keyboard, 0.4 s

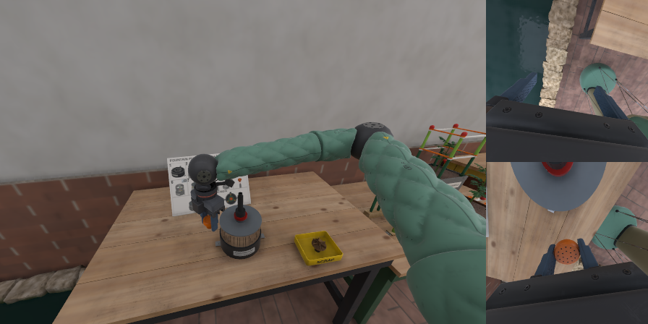R -111 441 429, -1 100 0, 76 1 -65, 40. L -630 300 105, 0 100 0, 98 0 21, 110. Base. Camera 642, 0 44 90, 100 0 0

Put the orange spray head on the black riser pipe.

R> d45 r73 w41 x10
